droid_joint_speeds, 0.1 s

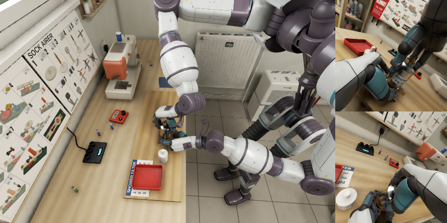R joints 116 26 -127 122 -126 90 -31, 574 -93 105, 0 -1 -100, 71 -71 0, 49, tips 23 19 153, 30 88 154, 5 90 154. L joints 10 12 -31 116 -12 -34 90, 563 -85 41, 39 -80 -46, -90 -44 -1, 32, tips 21 -23 153, 21 -95 154, 8 -56 79. Torso joints 498. Camera 701 465 850, -17 -66 -74, -97 23 1

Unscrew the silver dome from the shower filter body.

[-0.03, 0.59, -0.06, 0.29, -1.15, -0.85, -1.67, 0.71, 0.000, 0.000, 0.000, 0.000, 0.000, 0.000, 0.000, 0.000, 0.000, 0.00, -0.01, 0.00, 0.00, -0.01, -0.01, 0.00, 0.86, 0.000, 0.000, 0.000, 0.000, 0.000, 0.000, 0.000, 0.000, 0.000, -0.002]
